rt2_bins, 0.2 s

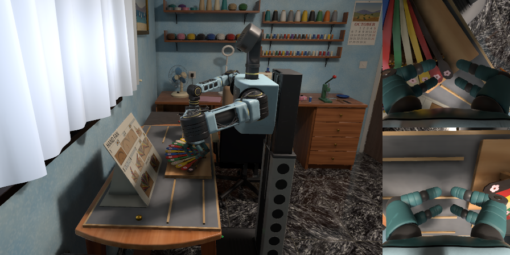R 325 -331 113, 0 0 -100, 0 100 0, 13, tips 19 -15 109, 19 14 109, -19 15 109, -19 -15 109. L 302 87 88, -8 6 -99, -72 68 10, 30, tips 19 23 110, 19 -24 109, -19 -23 109, -19 23 109. Base. Camera 290 1299 662, 3 -95 -32, -100 -3 1

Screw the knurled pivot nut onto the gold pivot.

0 128 128 128 128 128 128 225 128 128 128 128 128 128 128 128 128 128 128 128 136 165 127 127 126 138 187 128 128 128 128 128 127 128 128 128 128 128 128 128 128 128
